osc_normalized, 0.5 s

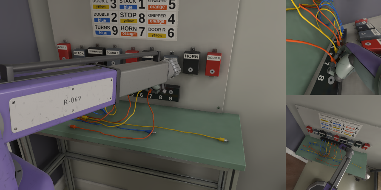R 868 129 895, 54 16 -82, -22 98 5, 0, tips 20 35 105, 19 61 103, 7 32 70, -9 28 65, -17 31 56. Base. Camera -33 -403 1367, 76 49 -42, 54 -84 -1

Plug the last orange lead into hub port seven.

[0.000, 0.000, 0.000, 0.000, 0.000, 0.000, 0.86, -0.013, -0.034, -0.001, -0.011, 0.035, 0.010, 0.000, 0.013, 0.078, 0.003, 0.011, 0.066, -0.008, 0.006, 0.062, 0.000, 0.000, 0.000]
